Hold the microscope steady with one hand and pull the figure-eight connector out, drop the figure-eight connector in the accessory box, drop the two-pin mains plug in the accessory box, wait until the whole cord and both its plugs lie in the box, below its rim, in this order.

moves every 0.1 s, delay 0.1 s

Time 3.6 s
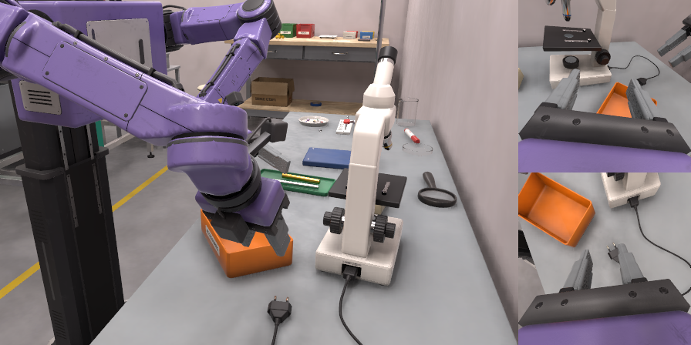C522 R505579380528582550588500452042e414508388 L508575437569525432430500429075e501512533

B538501539
R496496502 L496497502 B521501521
R493495500
R492496499 L492497499
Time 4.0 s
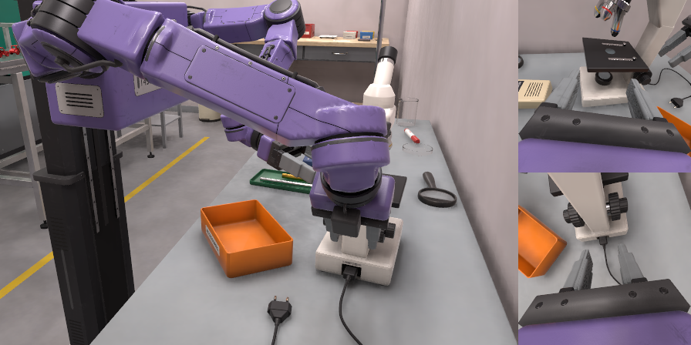C522 R532580387522582553592501461042e443508386 L530577443575527439437499422075e513512539

L494497499
hold
hold
hold
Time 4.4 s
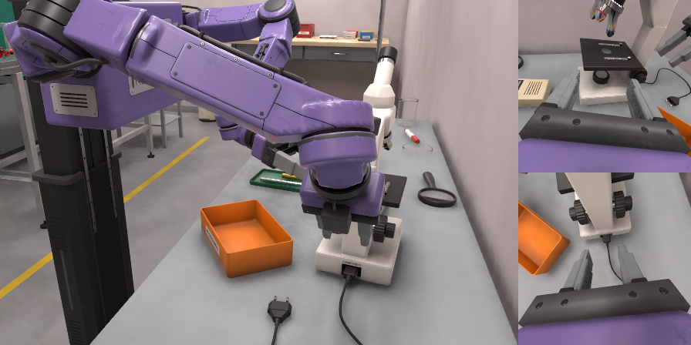C522 R529580386523582553592500460042e443508386 L528576443575526439437500422075e513512539

hold
hold
hold
hold
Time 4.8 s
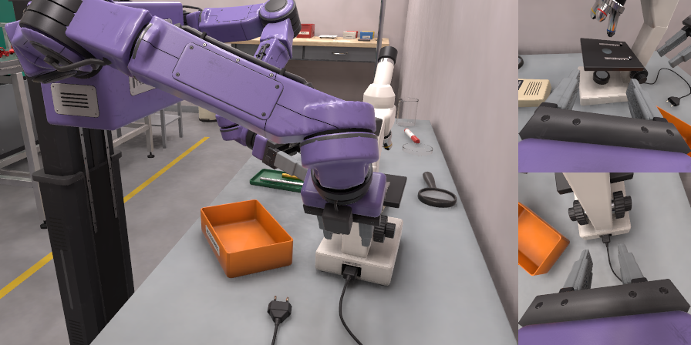C522 R529579386523582553592500460042e443508386 L528576443575526439437500422075e513512539

hold
hold
hold
R501506503 L504506497
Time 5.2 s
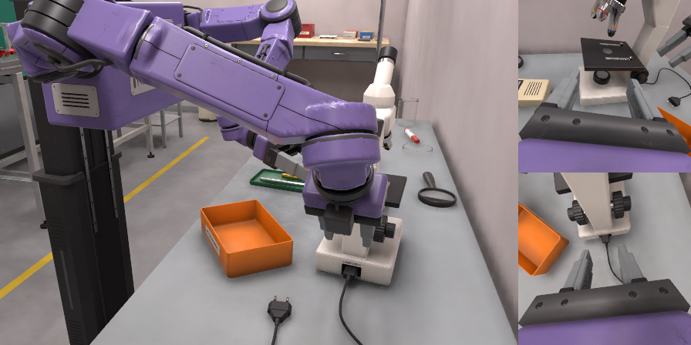C522 R530580386523582553592500460042e443508386 L528576443575526439437500422075e513512539

R503514506500500500497 L510514492
R505527512 L518525486500501500500
R507537517500501500500 L524531481
R507542518 L527532478
